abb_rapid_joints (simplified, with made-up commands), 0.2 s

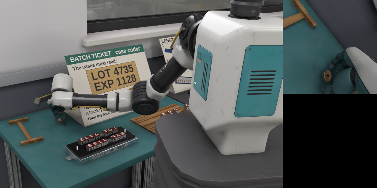R joints 16 32 71 -7 -76 50, 426 -588 15, -22 -13 -97, 50 -87 0, 26, tips 15 19 124, 15 75 125, 6 44 74, -10 40 66, -21 39 60. Torso joints 447. Base. Camera 343 640 637, -19 -90 -38, -98 18 5
MoveAbsJ [16.3,32.4,70.6,-6.9,-76.3,49.7], v10, fine, tool0;
g_MoveTo 25.9;
Set_thumb [15.0,18.6,124.3];
Set_index [14.9,75.3,125.4];
Set_middle [6.4,43.6,74.2];
Set_ring [-9.9,39.7,65.8];
Set_little [-21.5,39.1,59.5];
Set_torso [446.5];
Set_base [0.0,0.0,0.0];

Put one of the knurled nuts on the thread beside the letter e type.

MoveAbsJ [16.4,32.3,70.6,-6.9,-76.4,49.7], v10, fine, tool0;
g_MoveTo 24.1;
Set_thumb [15.0,21.5,124.3];
Set_index [14.8,72.9,125.4];
Set_middle [6.4,43.6,74.3];
Set_ring [-10.0,39.7,65.8];
Set_little [-21.1,38.4,59.6];
Set_base [0.0,0.1,0.0];
